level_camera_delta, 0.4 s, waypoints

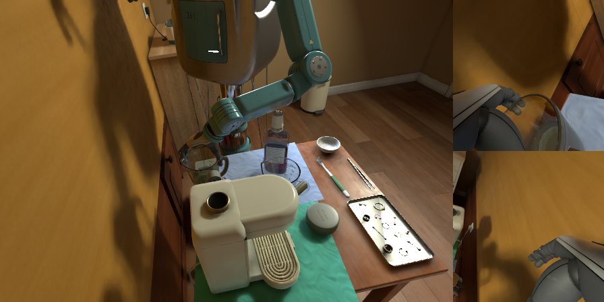R -186 62 685, 0 100 0, -58 0 -81, 96, tips 15 -12 123, 21 106 124, 4 106 125. L -125 522 563, 0 100 0, 96 0 -29, 96, tips 15 10 122, 21 -112 118, 4 -110 123. Camera 632, -6 65 76, 100 9 0

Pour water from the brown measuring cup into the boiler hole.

R500500500 L500457499500499499496t501462502i499524506m500518501
